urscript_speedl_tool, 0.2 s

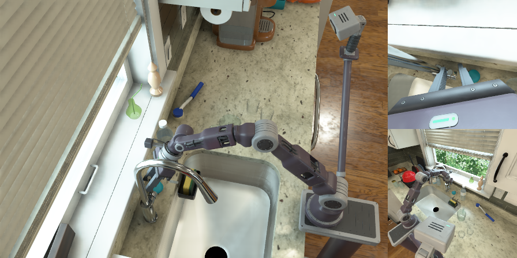R -200 1132 625, -53 83 -18, -19 10 98, 32. Camera 1288, -3 80 60, 100 4 0

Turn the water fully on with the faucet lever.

speedl(in_tool([0.000, 0.000, 0.000, 0.00, 0.00, 0.00]), a=5)
rq_move(254)
